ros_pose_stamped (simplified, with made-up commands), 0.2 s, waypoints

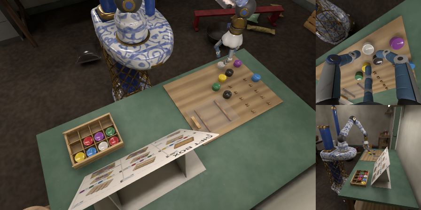R 314 376 861, 1 -1 -100, 87 49 1, 44, tips 0 -30 146, 26 15 146, -26 15 146. Base. Camera 754 -242 1511, -46 25 -85, 47 88 0
pose: {position: {x: 0.3139, y: 0.3760, z: 0.8613}, orientation: {x: 0.505, y: 0.863, z: -0.001, w: 0.008}}
gripper: {position: 0.0440}
thumb: {thumb_x: 0.0000, thumb_y: -0.0301, thumb_z: 0.1463}
index: {index_x: 0.0258, index_y: 0.0147, index_z: 0.1462}
middle: {middle_x: -0.0263, middle_y: 0.0147, middle_z: 0.1463}
base: {forward: 0.0000, left: 0.0000, turn_left: 0.000}

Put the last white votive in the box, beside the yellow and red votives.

pose: {position: {x: 0.3138, y: 0.3790, z: 0.8600}, orientation: {x: 0.500, y: 0.866, z: -0.001, w: 0.008}}
gripper: {position: 0.0437}
thumb: {thumb_x: 0.0000, thumb_y: -0.0298, thumb_z: 0.1462}
index: {index_x: 0.0254, index_y: 0.0145, index_z: 0.1461}
middle: {middle_x: -0.0264, middle_y: 0.0148, middle_z: 0.1462}
base: {forward: 0.0000, left: -0.0001, turn_left: 0.000}
